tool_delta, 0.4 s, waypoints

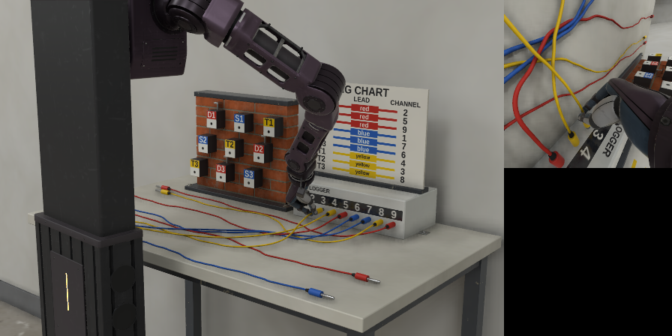R 155 523 1839, 62 72 31, -71 36 60, 0, tips 13 31 104, 14 44 106, 5 37 57, -9 34 52, -18 33 46. Base. Camera 561, 0 22 98, 100 0 0

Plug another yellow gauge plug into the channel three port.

R484498513500500500500t501520492i504479490m500500498r500500498l500500498 B500500500
